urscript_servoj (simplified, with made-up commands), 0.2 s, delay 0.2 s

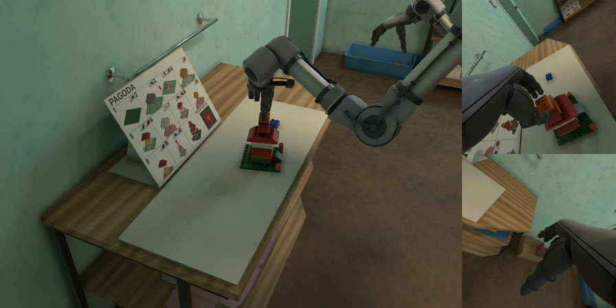R joints -6 6 135 0 -91 0, 401 -303 993, 1 -10 -100, 100 1 1, 96, tips 15 -12 123, 26 105 124, 5 106 125, -16 106 122, -40 102 103. L joints 18 22 97 53 -91 -50, 521 305 943, 2 0 -100, -51 86 -1, 38, tips 14 -19 124, 23 -72 125, 5 -73 125, -12 -42 57, -28 -40 52. Torso joints 534. Base. Camera -95 1209 1583, 52 -62 -59, -77 -64 0
right: servoj([-0.1043, 0.1015, 2.3518, 0.0023, -1.5934, 0.0027])
right: rq_move(0)
right: set_thumb([0.015, -0.012, 0.123])
right: set_index([0.026, 0.105, 0.124])
right: set_middle([0.005, 0.106, 0.125])
right: set_ring([-0.016, 0.106, 0.122])
right: set_little([-0.040, 0.102, 0.103])
left: servoj([0.3198, 0.3808, 1.6916, 0.9218, -1.5905, -0.8682])
left: rq_move(153)
left: set_thumb([0.014, -0.019, 0.124])
left: set_index([0.023, -0.072, 0.125])
left: set_middle([0.005, -0.073, 0.125])
left: set_ring([-0.012, -0.042, 0.057])
left: set_little([-0.028, -0.040, 0.052])
set_torso([0.534])
set_base([0.000, 0.000, 0.0000])

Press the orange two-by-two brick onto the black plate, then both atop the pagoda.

right: servoj([-0.1059, 0.1012, 2.3520, 0.0019, -1.5924, 0.0025])
left: servoj([0.3227, 0.4660, 1.8987, 1.0191, -1.6956, -0.6852])
left: rq_move(116)
left: set_thumb([0.015, -0.013, 0.124])
left: set_index([0.024, -0.080, 0.125])
left: set_middle([0.005, -0.081, 0.125])
left: set_ring([-0.012, -0.041, 0.065])
left: set_little([-0.027, -0.038, 0.059])
set_base([0.000, 0.000, -0.0001])
